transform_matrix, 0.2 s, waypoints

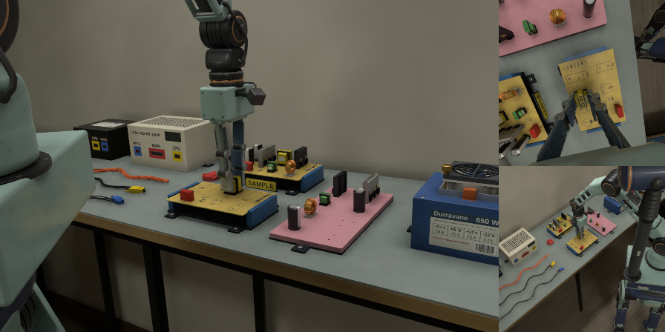R 279 466 62, 0 0 -100, -61 -80 1, 26. Base. Camera 266 -428 350, 5 96 -28, 100 -7 -5
matrix: 0.796 -0.606 -0.004 0.279 -0.606 -0.796 -0.003 0.466 -0.001 0.005 -1.000 0.062; gripper: 0.026
base: 0.000 0.000 0.000

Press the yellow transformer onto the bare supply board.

matrix: 0.796 -0.606 -0.004 0.279 -0.606 -0.795 -0.004 0.467 -0.001 0.006 -1.000 0.064; gripper: 0.001
